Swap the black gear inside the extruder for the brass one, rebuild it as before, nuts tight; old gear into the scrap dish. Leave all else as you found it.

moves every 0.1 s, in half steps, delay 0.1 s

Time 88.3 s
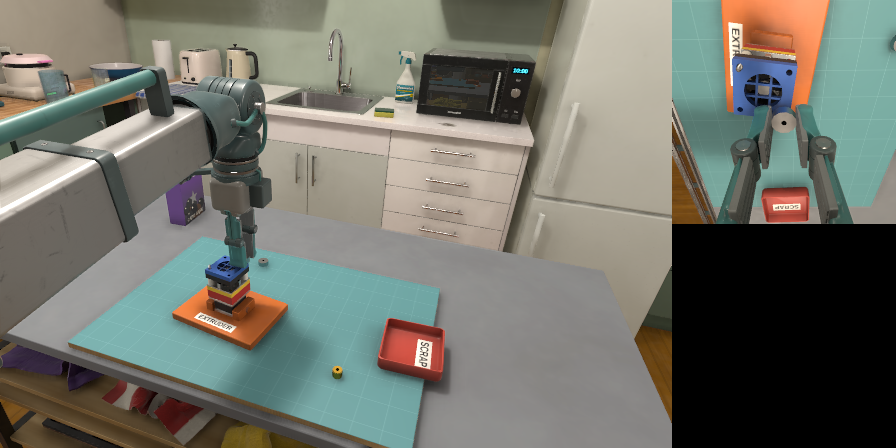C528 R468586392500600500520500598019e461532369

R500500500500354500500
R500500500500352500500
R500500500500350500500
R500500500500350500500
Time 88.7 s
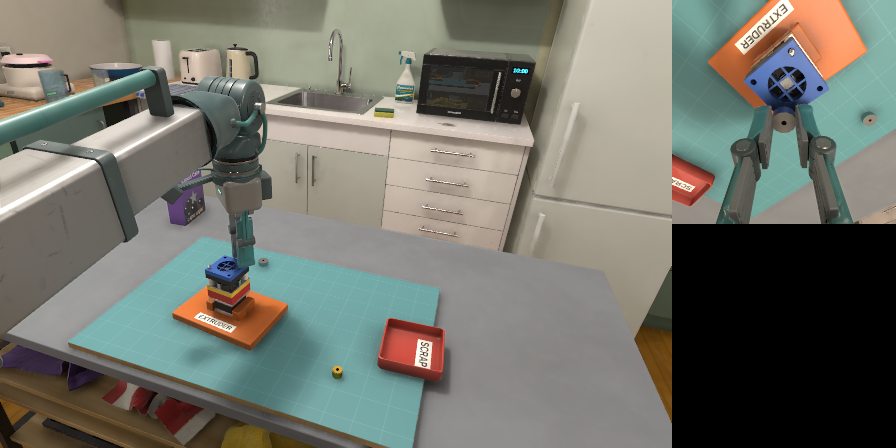C528 R468586392500600500436500577019e461532368

R500500500500350500500
R500500500500350500500
R500500500500350500500
R500500500500348500500
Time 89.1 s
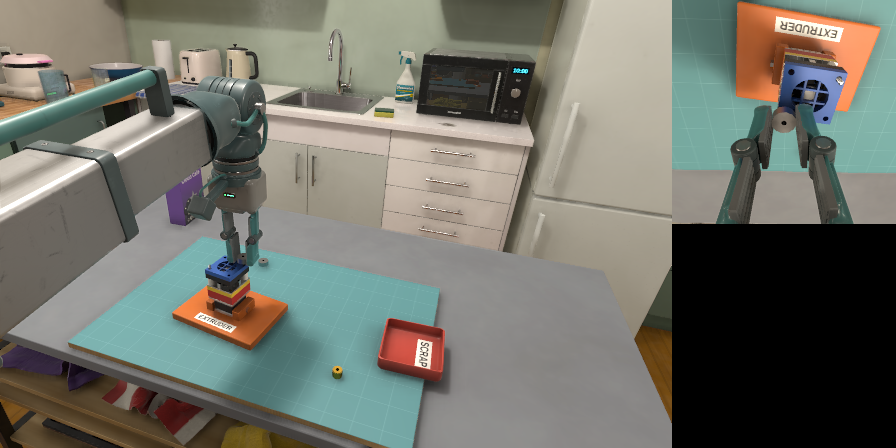C528 R468586392500600500400500504019e461532368

R500500500500348500500
R500500500500350500500
R500500500500350500500
R500500500500350500500
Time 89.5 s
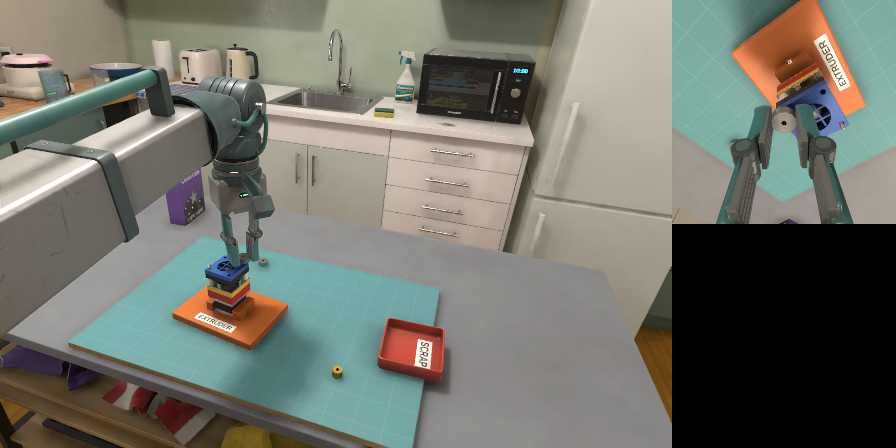C528 R468586392500600500430500428019e461532368

R500500500500348500500
R500500500500350500500
R500500500500350500500
R500500500500350500500
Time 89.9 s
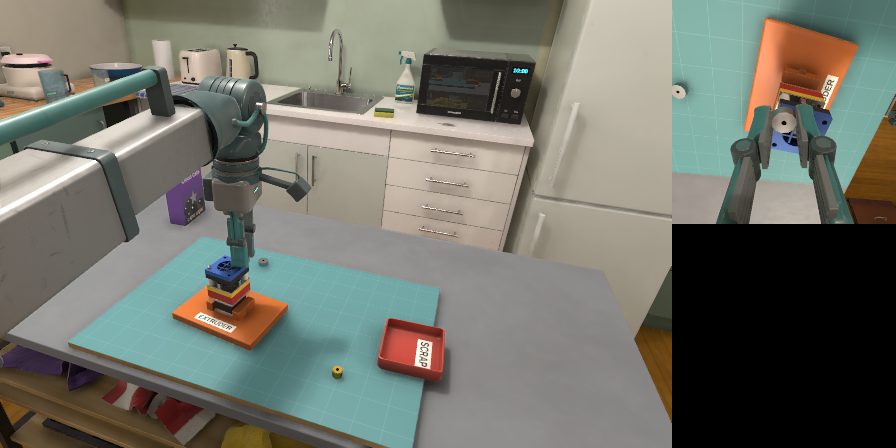C528 R468586392500600500507500400019e461532369

R500500500500348500500
R500500500500348500500
R500496500500374500500
R500492500500420500500
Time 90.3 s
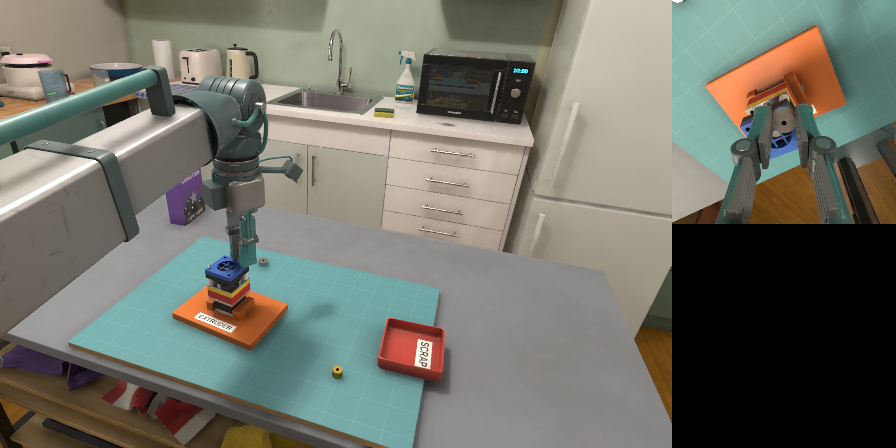C528 R468586392500600500577500436019e461532369

R500492500
R500494500
hold
R500498500500498500500
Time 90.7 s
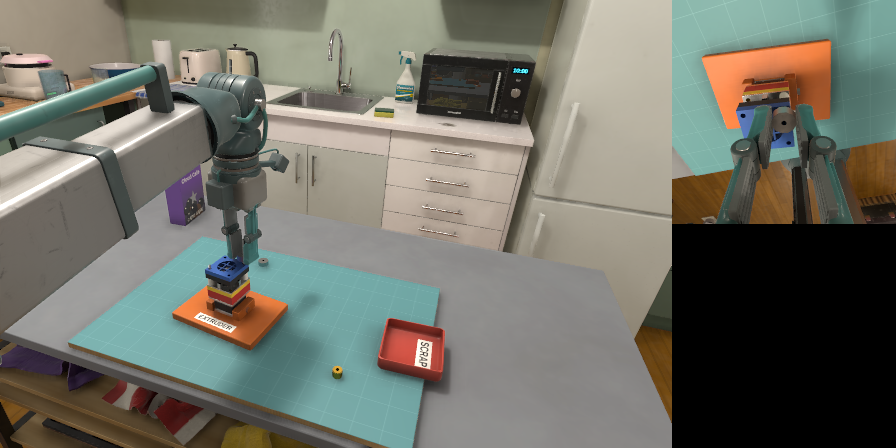C528 R468585392500600500587500450019e461531369

hold
hold
R499488501500506500500
R496478504500516500500
R486474523500532500500
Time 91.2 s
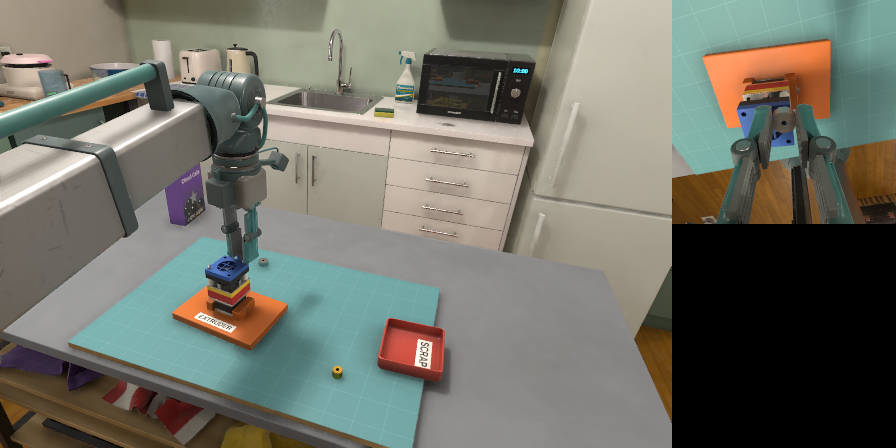C528 R468584392500600500586500449019e461531369

R472480546500546500500
R456498574500562500500
R442518594500574500500
R434534606500584500500
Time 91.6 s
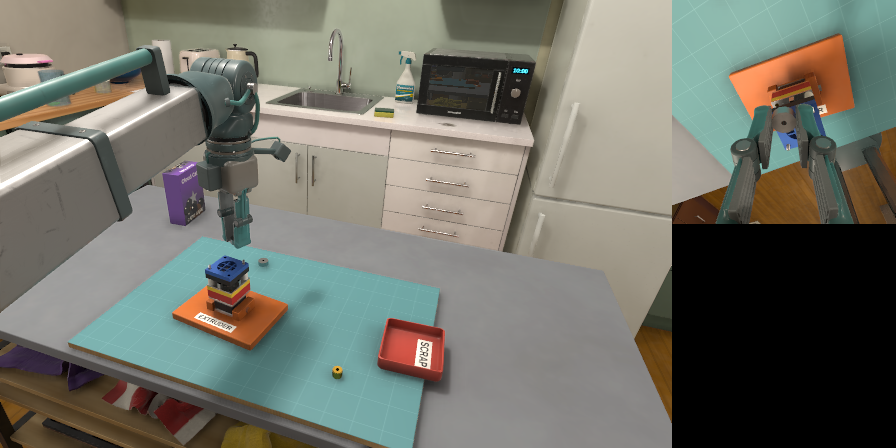C528 R462582402500600500566500425019e456528378

R433548610500590500500
R437564603500594500500
R441580593503594500500
R456596571503586500500
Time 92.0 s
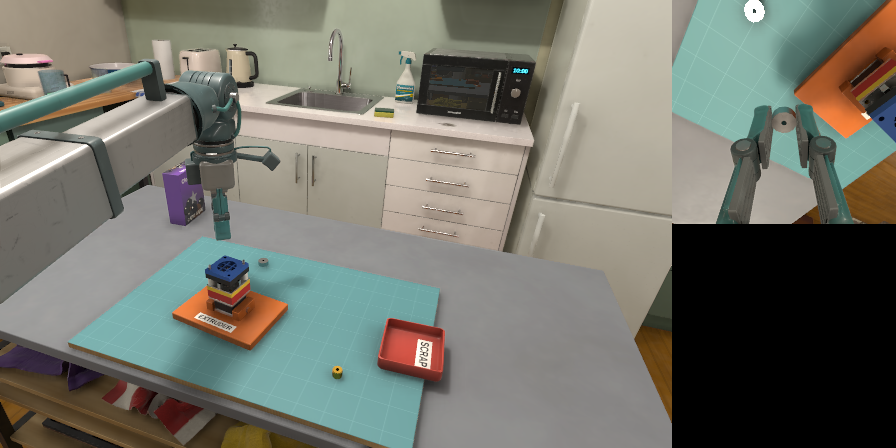C528 R452592419500600499521499402019e447536395

R468600550501574501500
R483590529500556500500
R490572513500536500500
R496552504500520500500
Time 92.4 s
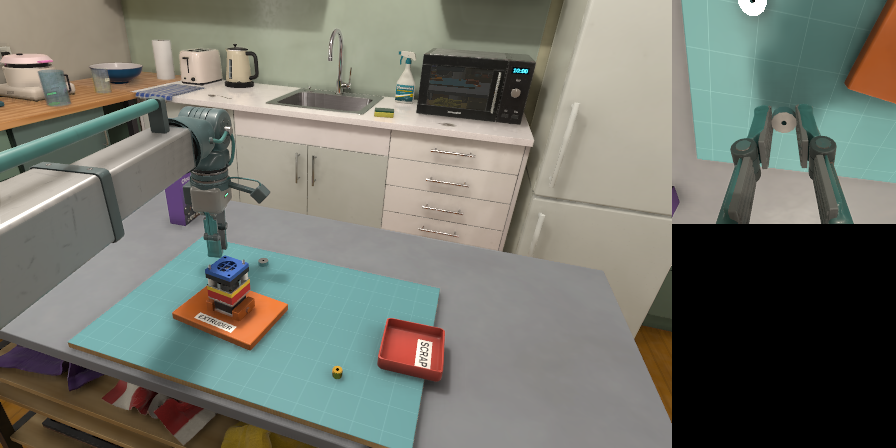C528 R448606426500600500486500401019e444549401

R499536501
R500522500
hold
hold
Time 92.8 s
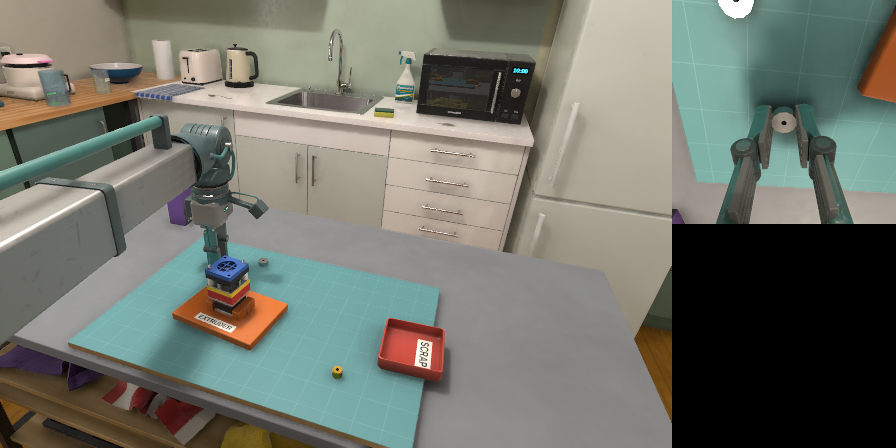C528 R448611426500600500482500402019e444553401

hold
R500500500
hold
R500500500500500500540
R500500500500500500540
R500500500500500500540
R500500500500500500540
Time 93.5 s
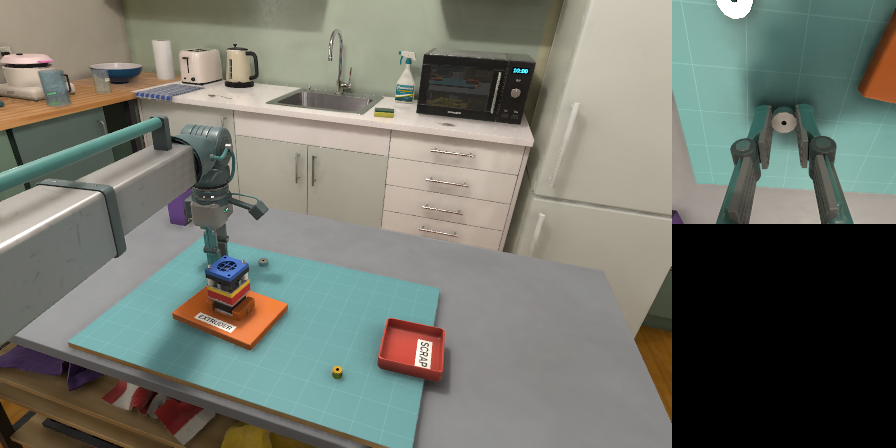C528 R448611426500600500482500402025e444554401

R500500500500500500537
hold
hold
hold
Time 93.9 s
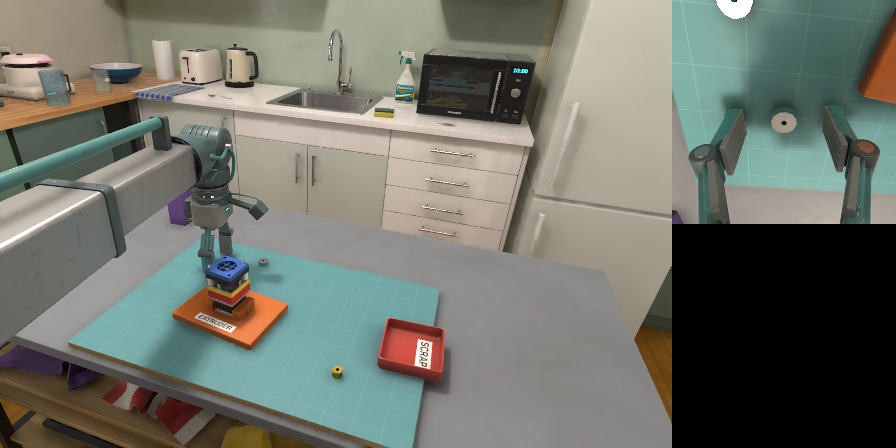C528 R448611426500600500482500402062e444554401

R500494500
R500482500500502500500
R501460499500504500500
R501434496500508500500
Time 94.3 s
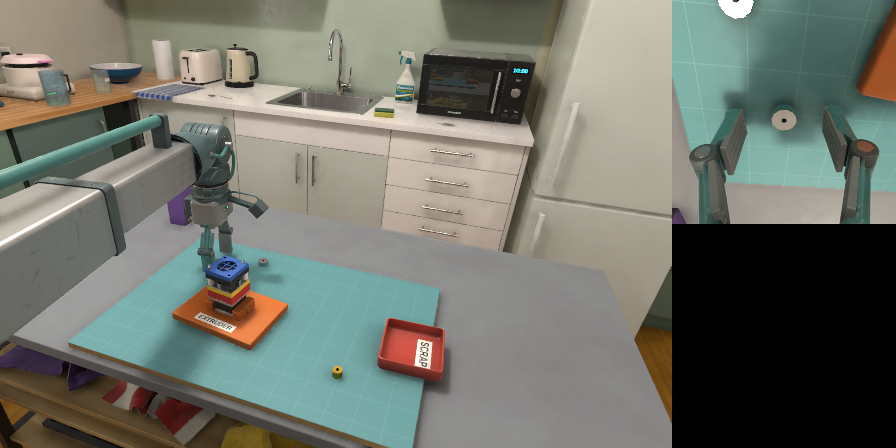C528 R448609426500600500481500402062e444551401

R507412482500510500500
R516396460500514500500
R527396434500516500500
R537408410500520500500
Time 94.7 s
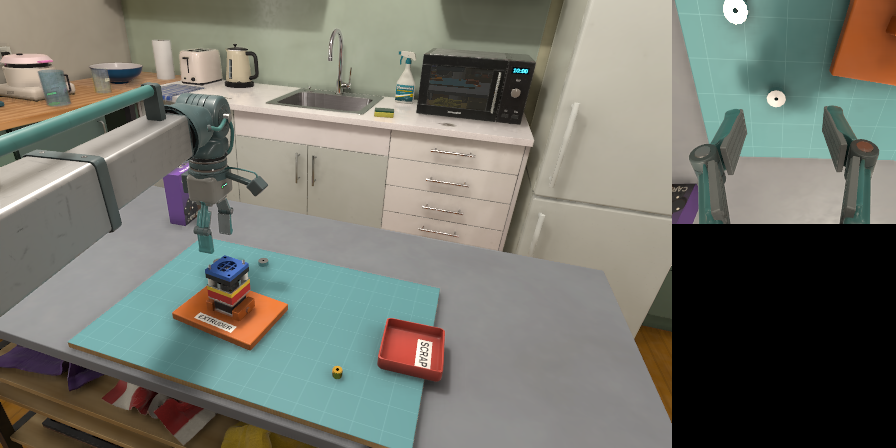C528 R449596422500600500475500403062e445542399

R543426392500520500500
R549442380500520500500
R546458380500518500500
R543474389500516500500
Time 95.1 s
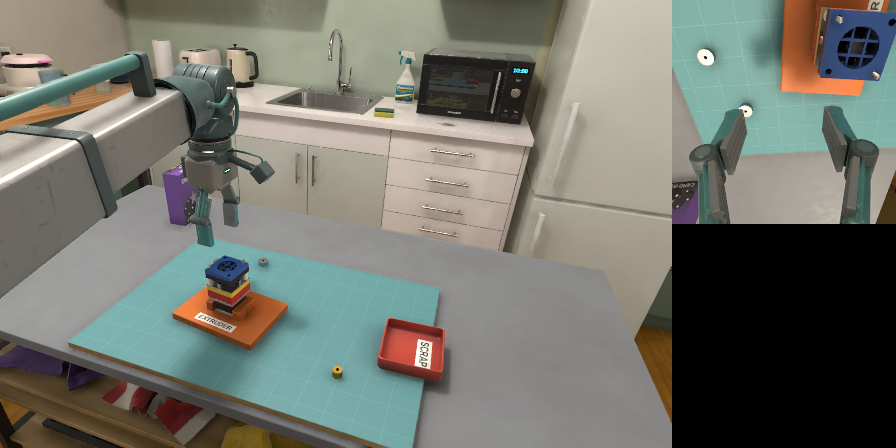C528 R457583402500600501464500407062e452529378

R535492412499514499500
R524508440499510499500
R514516469
R505514486500504500500
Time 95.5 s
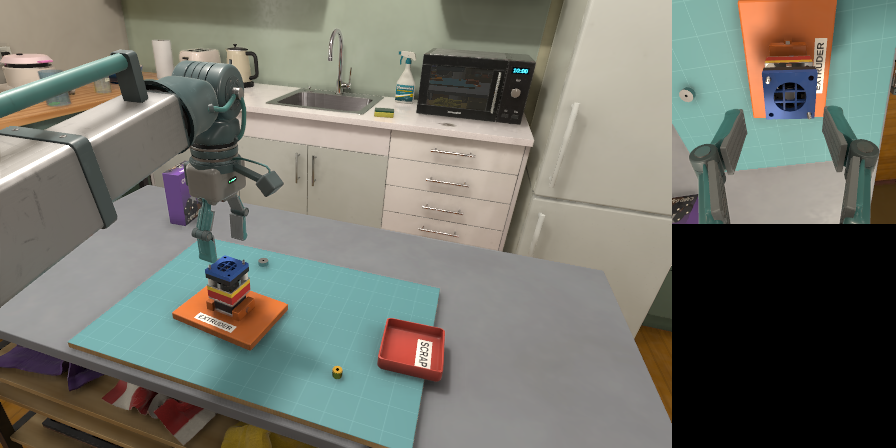C528 R462583391500600500458500409062e455529367

R503510494
hold
hold
hold
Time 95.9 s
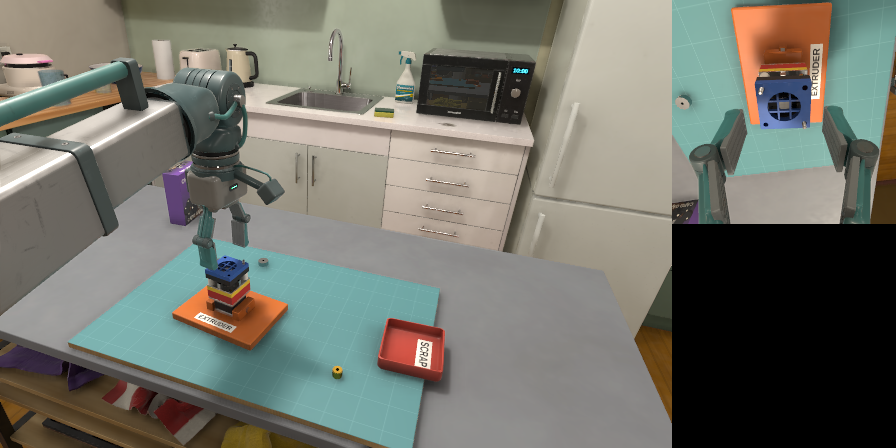C528 R462584390500600500457500410062e455530366

hold
R500506500
R500514500
R500528500
R500536500
R500536500
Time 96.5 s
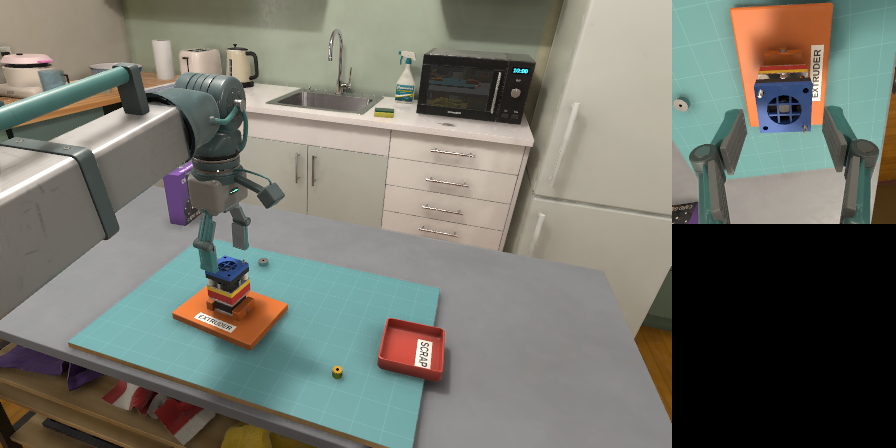C528 R462587390500600500457500410062e455533366

R501528501
R500518500
hold
R500504500
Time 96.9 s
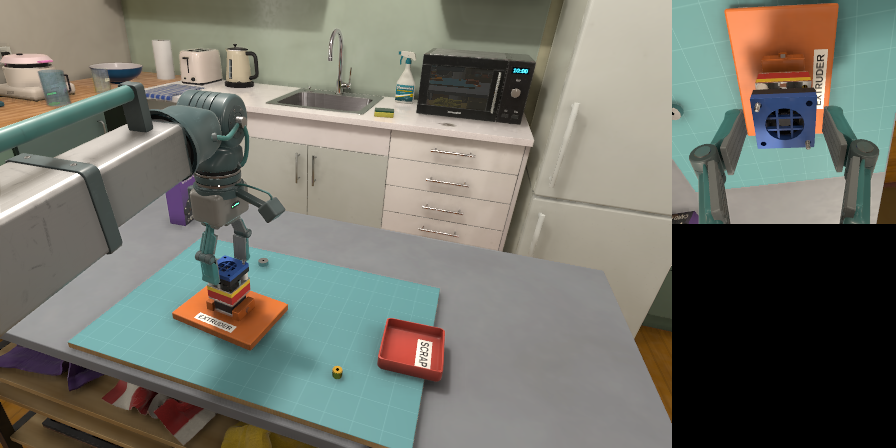C528 R462591390500600500457500410062e455536366

hold
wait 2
R500500500500500500480
hold
hold
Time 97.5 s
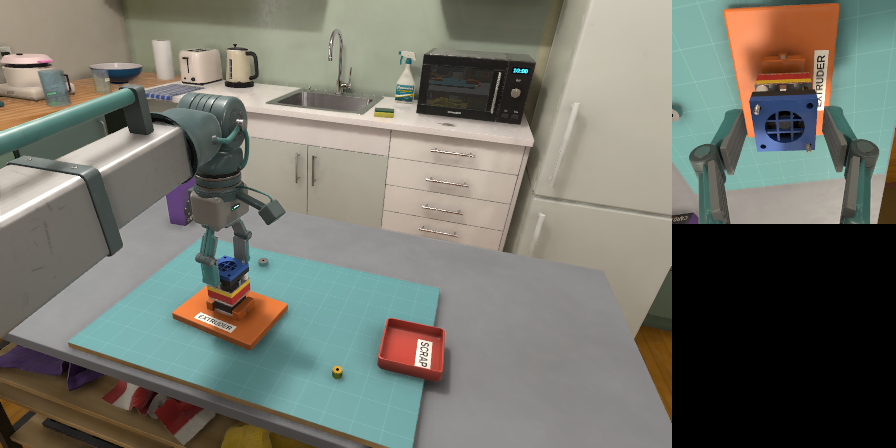C528 R462591390500600500457500410061e455536366

hold
hold
hold
R500494500500500500493
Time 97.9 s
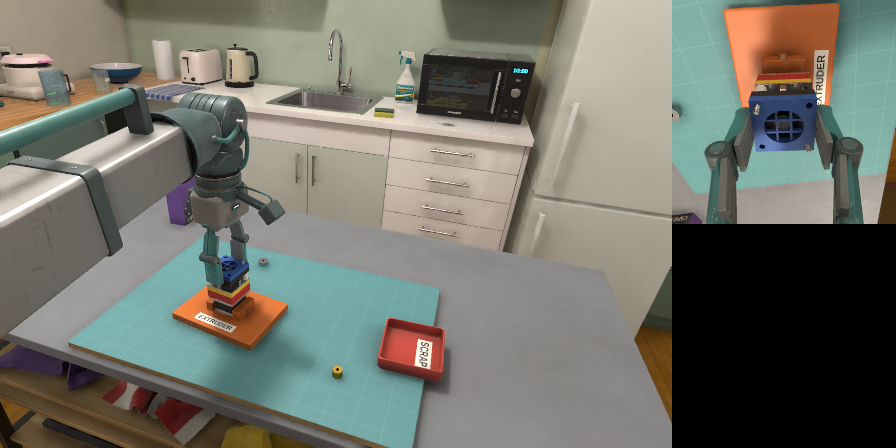C528 R462591390500600500457500410047e456536366

R500484500500500500504
R500472500
R500462500
R494454503
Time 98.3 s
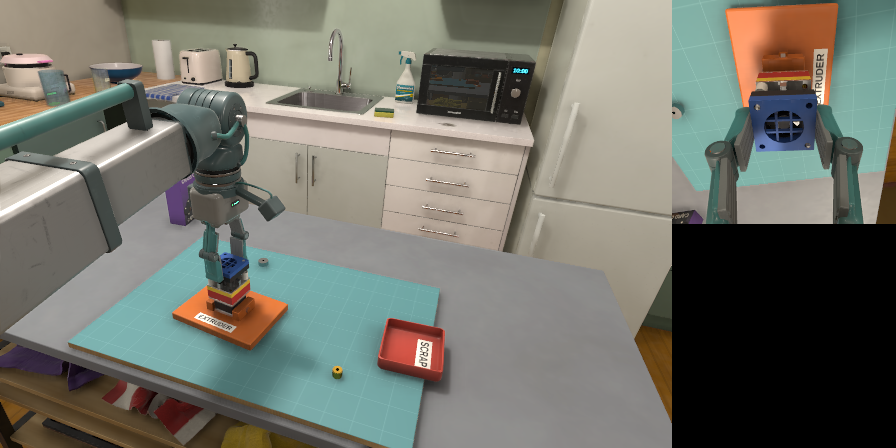C528 R462588390500600500457500410047e455533366

R487450507
R465462519
R440484534
R416508549
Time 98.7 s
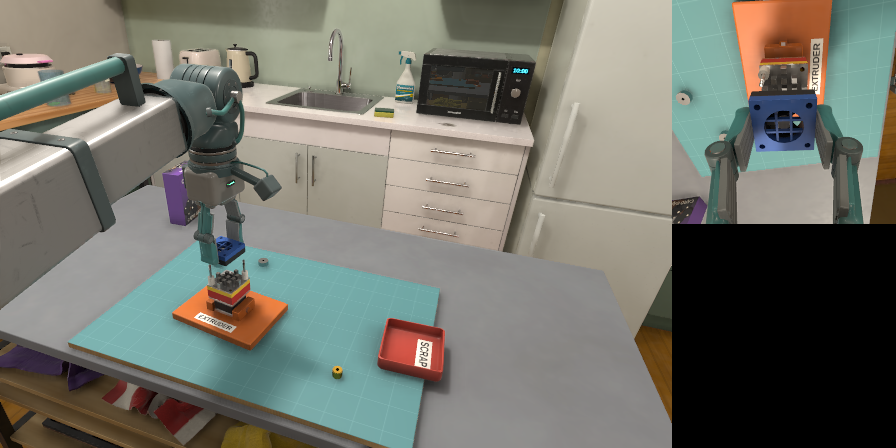C528 R459582392500600500457500410047e452528368

R399524558
R394538561
R394550561
R403566557
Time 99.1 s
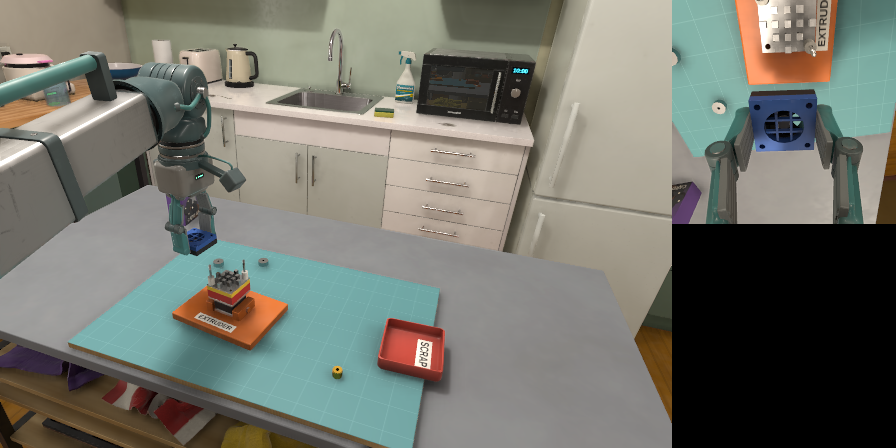C528 R444585401500600500457500410047e438532377

R415582551
R434594536
R457596525
R476586513
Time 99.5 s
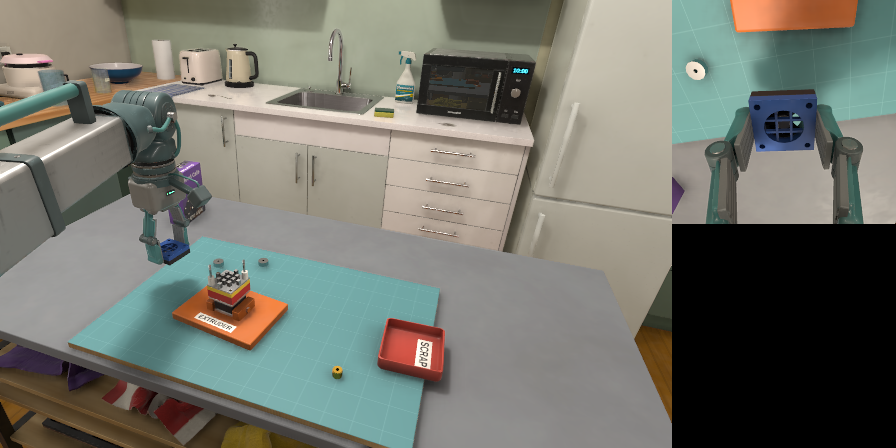C528 R430599409500600500457500410047e428544384

R489568506
R496548501
R499534499
R500522500
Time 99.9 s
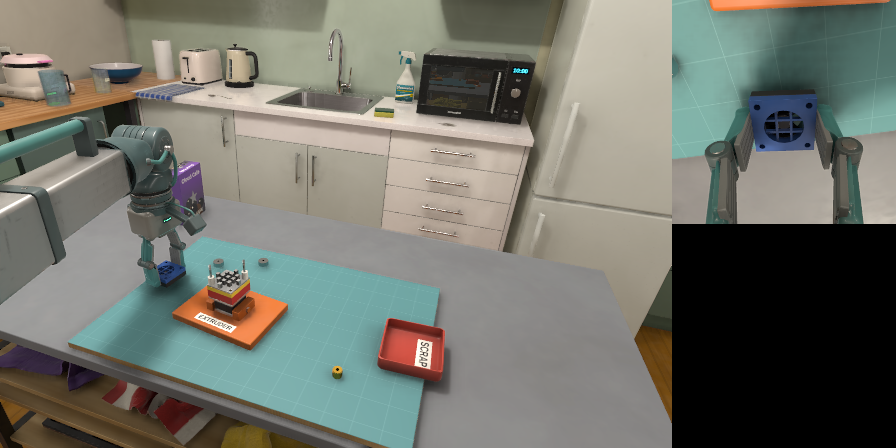C528 R428609410500600500457500410047e427552385

hold
hold
hold
hold
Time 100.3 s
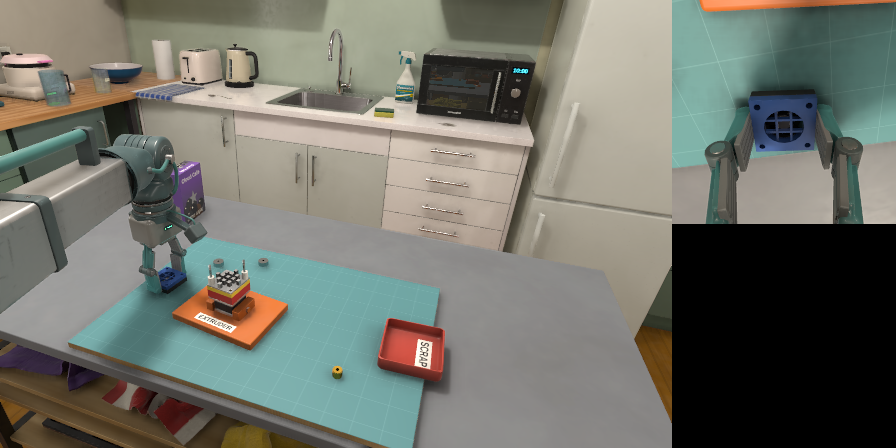C528 R428612410500600500457500410047e427554385

R500500500500500500516
hold
hold
hold
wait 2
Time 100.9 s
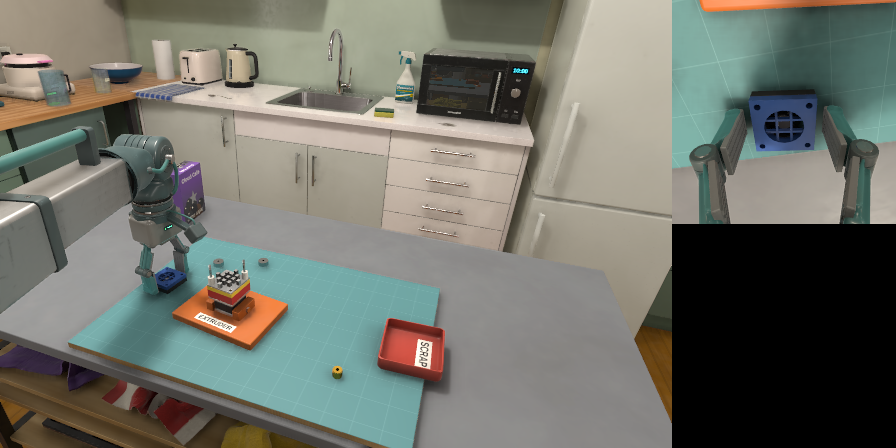C528 R428612410500600500457500410063e427554385

R500494500
R500482500
R501458499
R503432497
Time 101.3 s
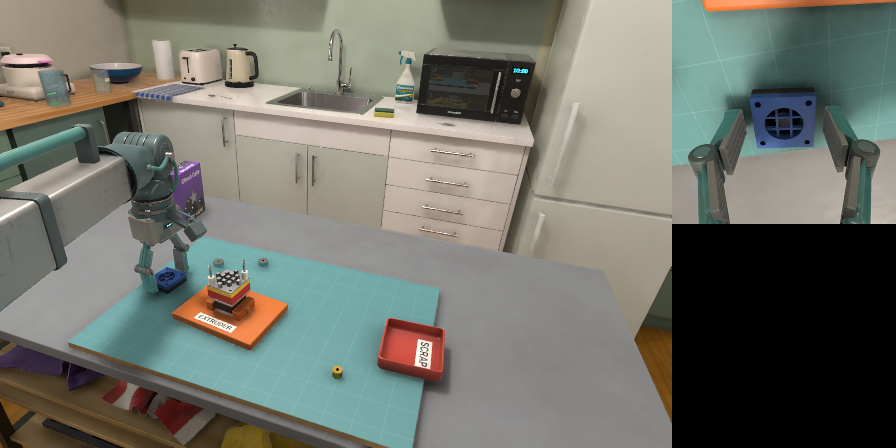C528 R428610410500600500457500410063e427553385

R517410491
R538394478
R563396464
R585408449
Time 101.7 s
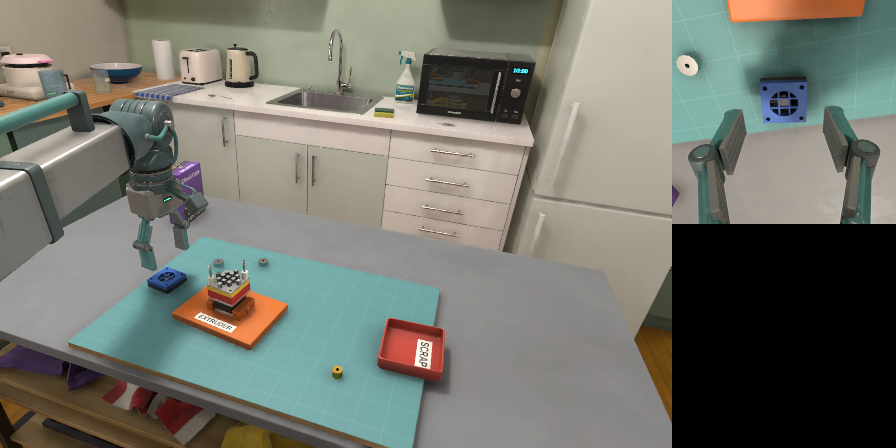C528 R433594407500600501457501410063e431538382

R604426439
R613442434
R613458434
R606472439
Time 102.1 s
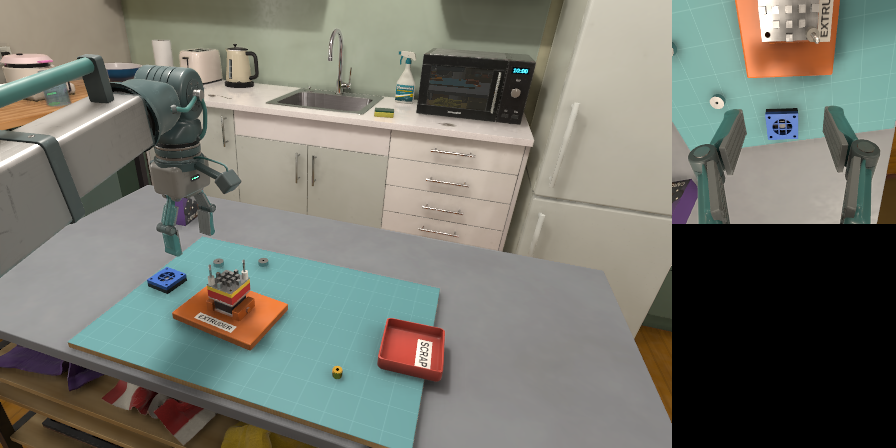C528 R450583397500600501457500410063e446529372

R584490451
R557508467
R531516483499500499500
R514514491
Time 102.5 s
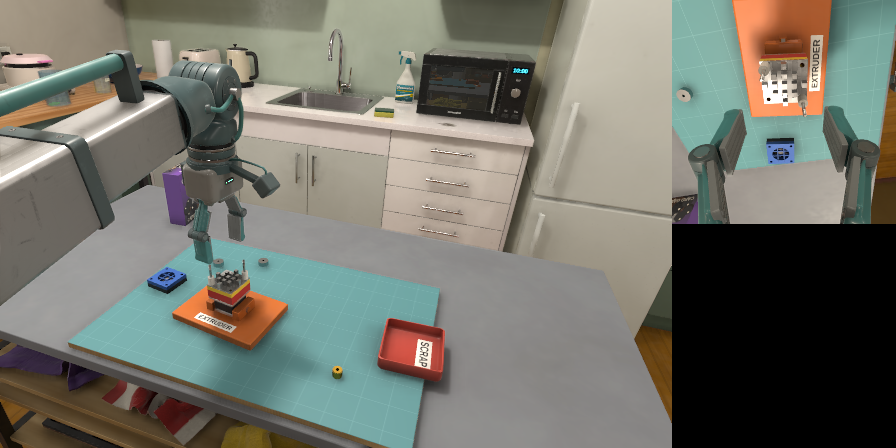C528 R461583390500600500457500410063e455529366

R506508497
hold
hold
R500502500
hold
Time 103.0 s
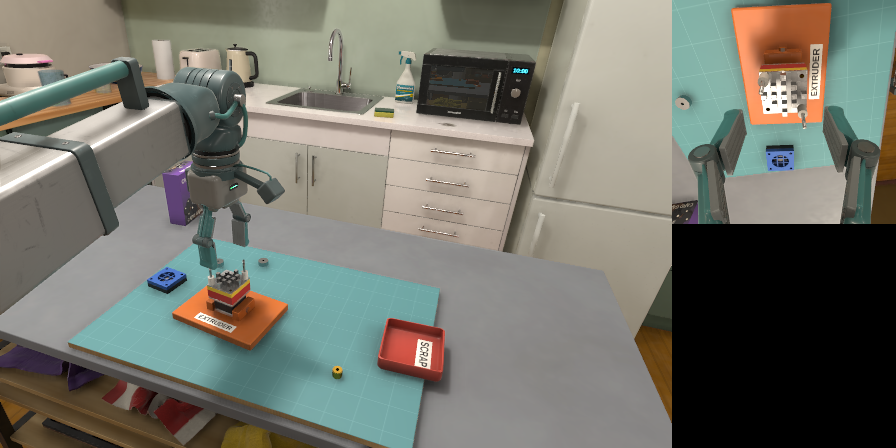C528 R462584390500600500457500410063e455530366

hold
R500510500
R500520500
R500538500
R500554500
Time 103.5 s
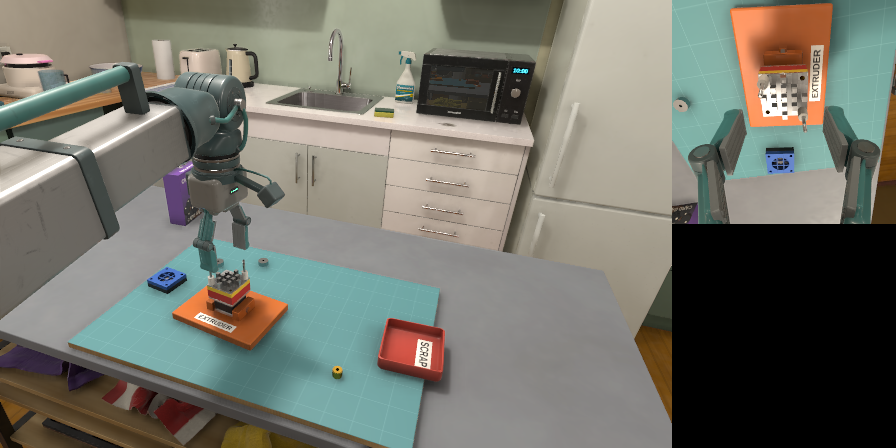C528 R462586390500600500457500410063e455531366

R500564500
R500566500
R500556500
R500542500
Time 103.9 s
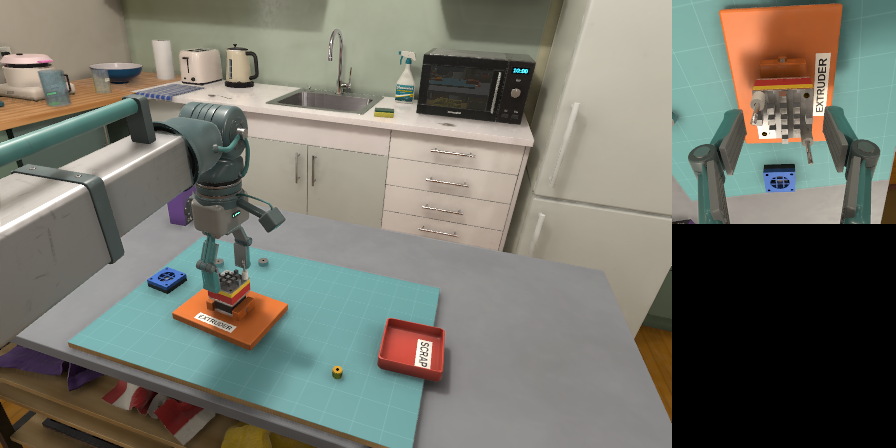C528 R462597390500600500457500410063e455541366

R500526500
hold
hold
hold
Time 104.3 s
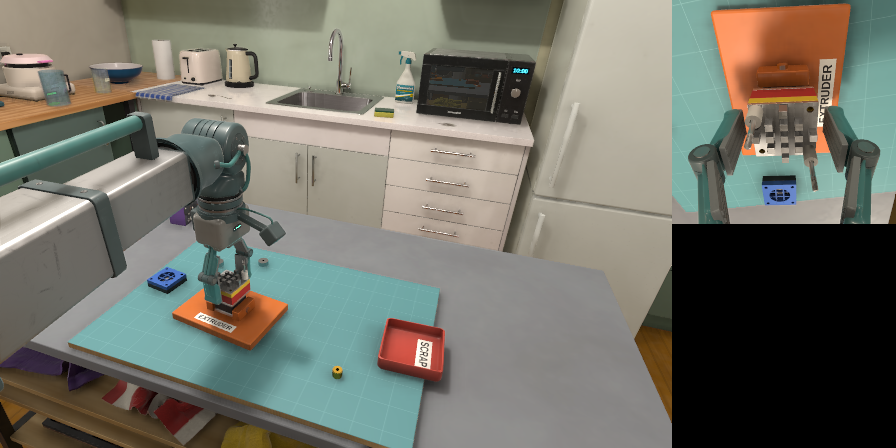C528 R462600390500600500457500410063e455544366

hold
R500500500500500500479
hold
hold
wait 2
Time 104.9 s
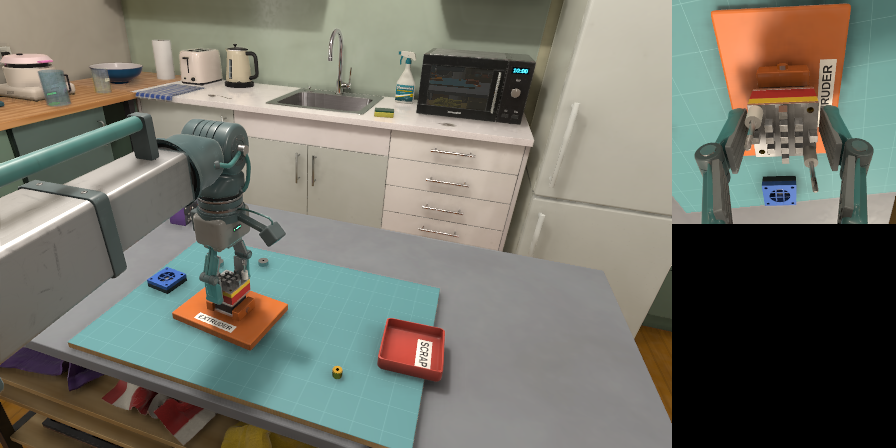C528 R462600390500600500457500410047e455544366

hold
hold
R500500500500500500493
R500498500500500500504
R500490500
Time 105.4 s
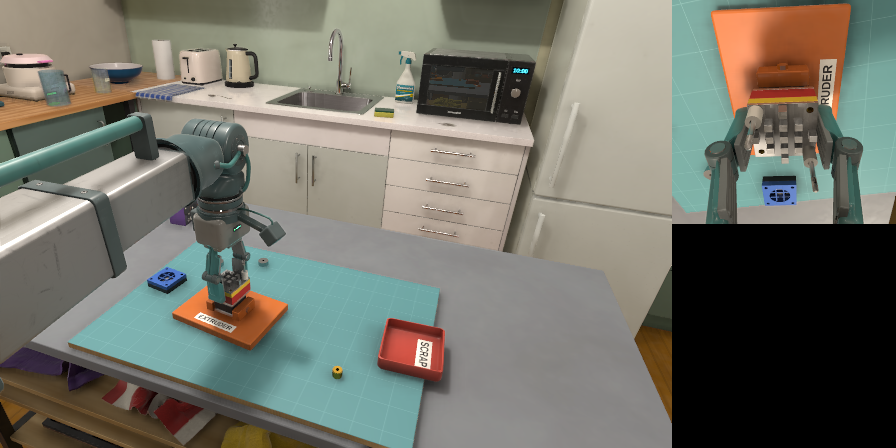C528 R462600390500600500457500410047e455544366

R500478500
R500464500
R500456500
R500450500
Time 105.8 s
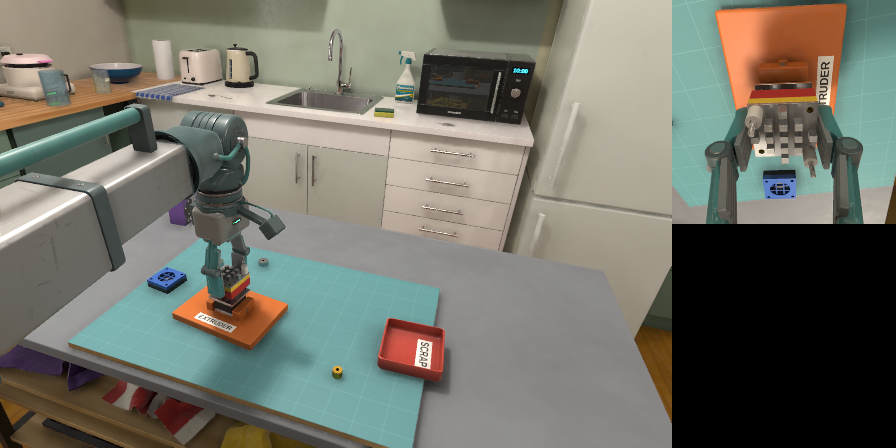C528 R462596390500600500457500410047e455542366

R500448500
R500448500
R499448499
R491448497
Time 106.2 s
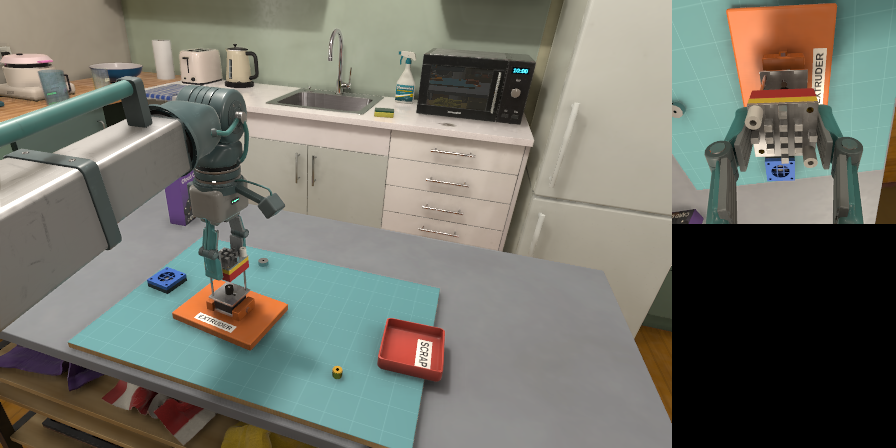C528 R462588390500600500457500410047e455534366

R479450496
R450468491
R419492486
R394514481
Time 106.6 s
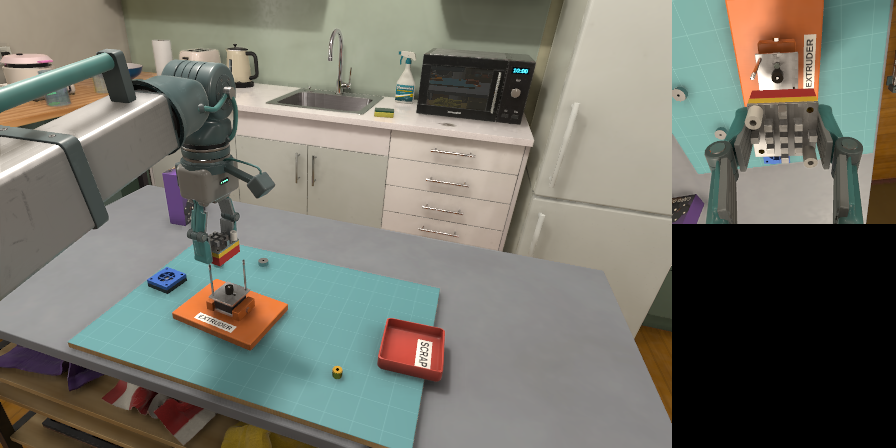C528 R456581389500600500457500410047e450528365

R379528478
R375542477
R377554478
R389572479
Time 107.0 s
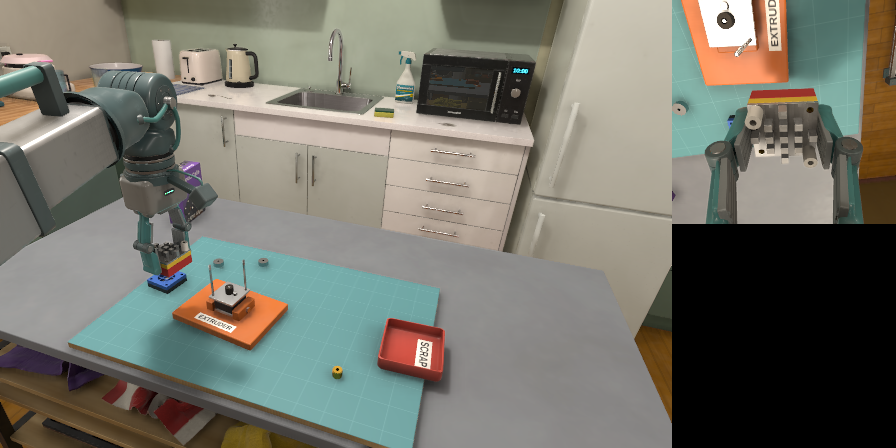C528 R436587385501600500457500410047e433533361

R404586482
R432594487
R456594491
R477580495
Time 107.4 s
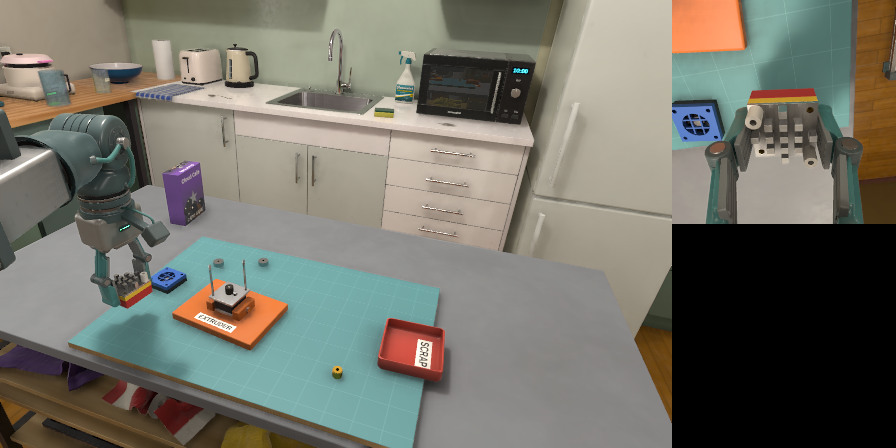C528 R423602383500600500457500410047e422545358

R490562499
R497542500
R499528499
R500516500
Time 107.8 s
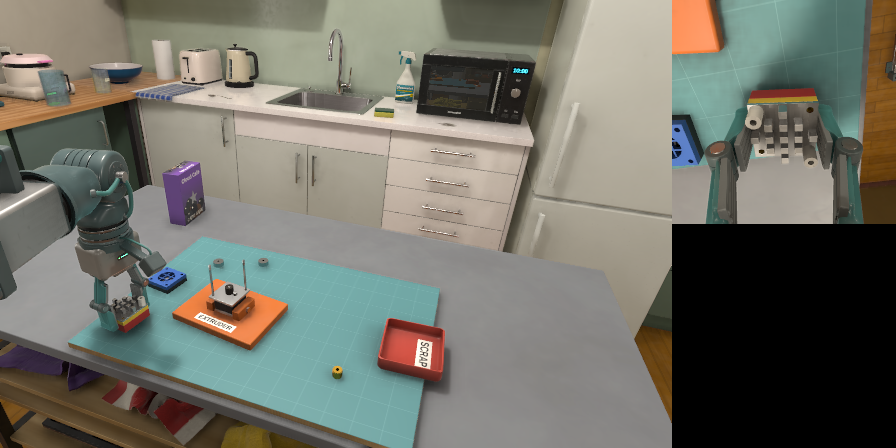C528 R422610383500600500457500410047e421552358

hold
hold
hold
R500502500500500500516
hold
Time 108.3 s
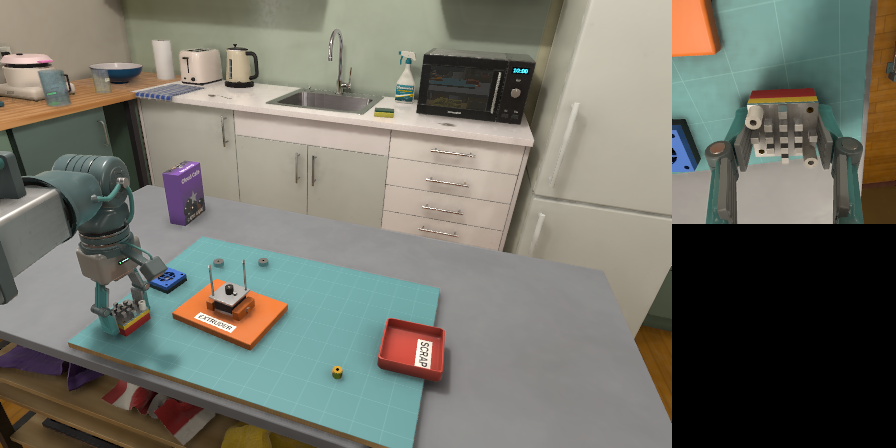C528 R422611383500600500457500410047e421553358

hold
hold
hold
hold
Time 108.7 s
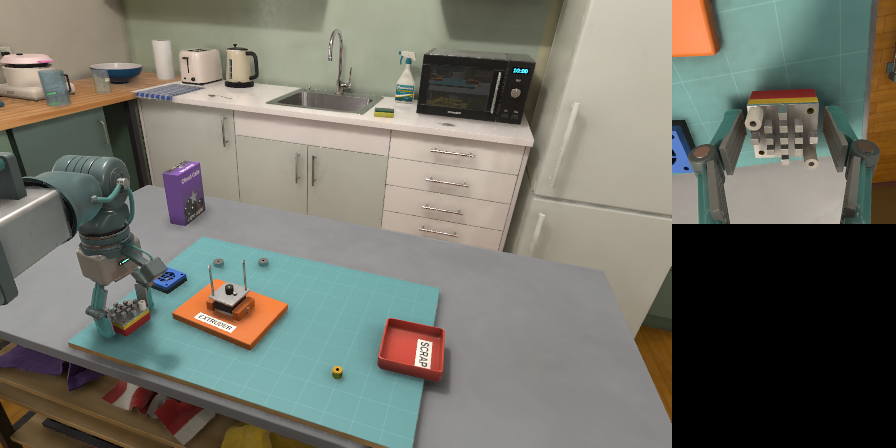C528 R422611383500600500457500410063e421554358

R500494500
R500484500
R500464500
R500442500
R506422500500496500500
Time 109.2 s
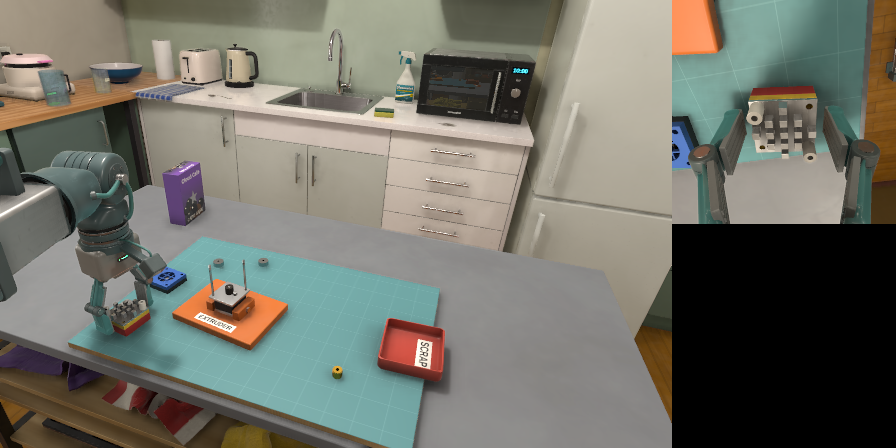C528 R422608383500600500457500410063e421550358

R517406503500490500500
R540406508500480500500
R571416513500468500500
R596430518500462500500
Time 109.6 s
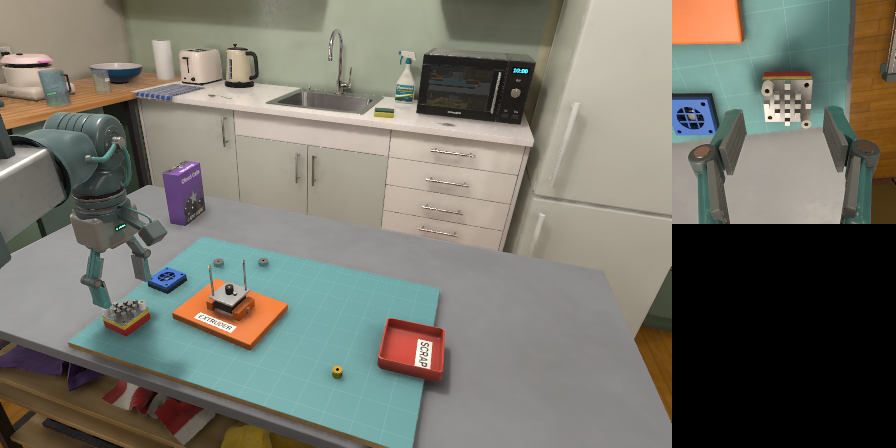C528 R426594383500600500463500407063e426537359

R613444521500460500500
R622454521500460500500
R625460521500462500500
R619470521500464500500
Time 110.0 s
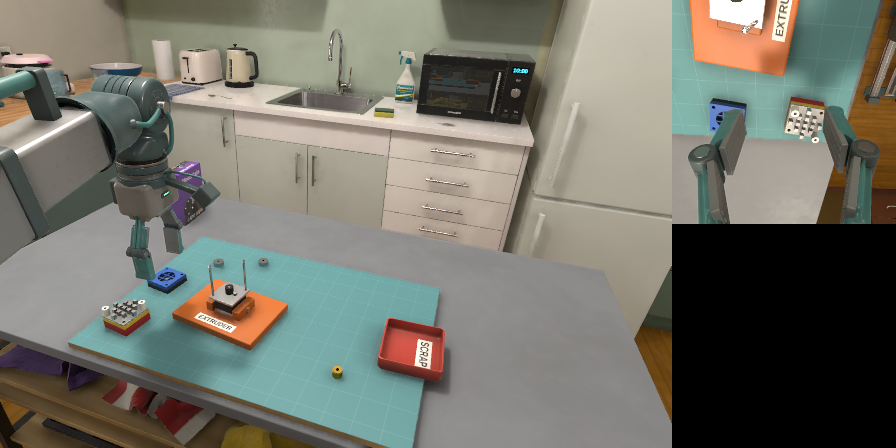C528 R444584387500600500485500401063e442530363

R606482519499464499500
R582496516499470499500
R552510509500478497500
R527516504501486499500
